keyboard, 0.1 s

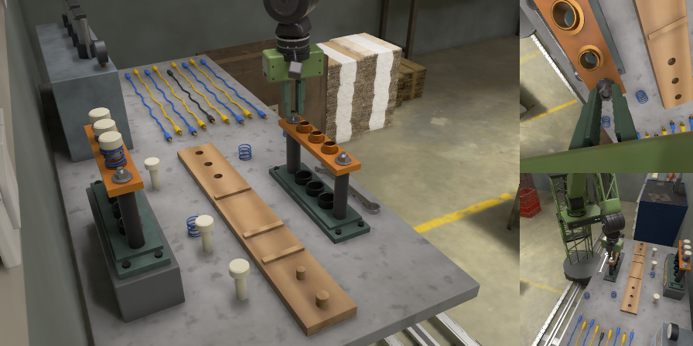R 51 443 925, 0 100 0, -97 0 -26, 16. Base. Camera 600, -2 53 85, 100 4 0

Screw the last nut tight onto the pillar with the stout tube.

> f2 x7
